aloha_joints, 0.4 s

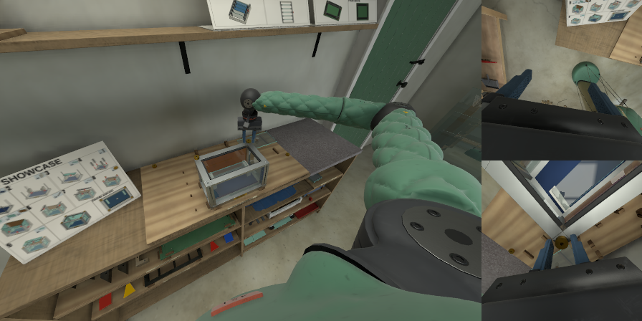R joints 76 64 -79 112 -96 90 -107, 703 -372 1051, 0 0 -100, 43 90 0, 34. L joints 24 112 -2 113 118 -102 21, 496 602 1434, 0 0 -100, 0 -100 0, 110. Torso joints 773. Base. Head -27 43. Camera 133 -36 1537, 64 -33 -69, -45 -89 0
[0.413, 1.961, -0.034, 1.972, 2.067, -1.776, 0.365, 1.00, 1.320, 1.125, -1.380, 1.959, -1.683, 1.572, -1.870, 0.31, 0.773, 0.000, 0.000, 0.000, -0.470, 0.756]

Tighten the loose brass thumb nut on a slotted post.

[0.414, 1.961, -0.035, 1.972, 2.067, -1.776, 0.365, 1.00, 1.308, 1.124, -1.366, 1.961, -1.688, 1.578, -1.158, 0.00, 0.773, 0.000, 0.000, 0.000, -0.467, 0.755]
